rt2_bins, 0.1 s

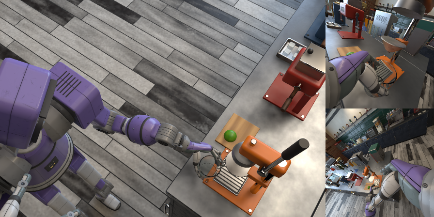R 309 -72 661, -16 84 -51, 97 3 -25, 96, tips 15 -12 123, 21 106 124, 4 106 125, -13 107 122. L 490 349 81, 70 -35 -62, -45 -90 1, 77, tips 14 -3 124, 21 -100 126, 4 -91 125, -12 -94 122. Camera 566 -51 1294, -27 37 -89, 81 59 0

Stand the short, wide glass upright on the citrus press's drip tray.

0 128 128 128 128 128 128 0 128 128 128 128 128 128 128 128 128 128 128 128 129 130 128 129 128 130 89 128 128 128 128 128 128 128 128 128 128 128 128
